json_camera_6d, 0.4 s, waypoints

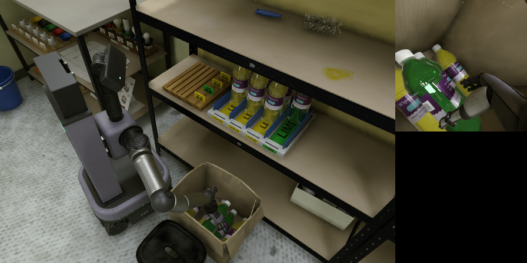R 87 454 1434, -22 53 82, 75 63 -21, 79, tips 13 -7 104, 18 85 106, 4 86 106, -11 85 102. Base. Camera 1521, 0 -67 -74
{"arm": {"position": [0.087, 0.454, 1.434], "rotation": [0.628, -0.568, 0.533, 0.747, 0.631, -0.208], "gripper": 0.079, "thumb": [0.013, -0.007, 0.104], "index": [0.018, 0.085, 0.106], "middle": [0.004, 0.086, 0.106], "ring": [-0.011, 0.085, 0.102]}, "base": [0.000, 0.000, 0.000]}

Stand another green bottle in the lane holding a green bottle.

{"arm": {"position": [0.078, 0.477, 1.469], "rotation": [0.628, -0.567, 0.532, 0.747, 0.631, -0.209], "gripper": 0.079, "thumb": [0.012, -0.007, 0.105], "index": [0.018, 0.085, 0.106], "middle": [0.004, 0.086, 0.106], "ring": [-0.011, 0.085, 0.102]}, "base": [0.000, 0.000, 0.000]}
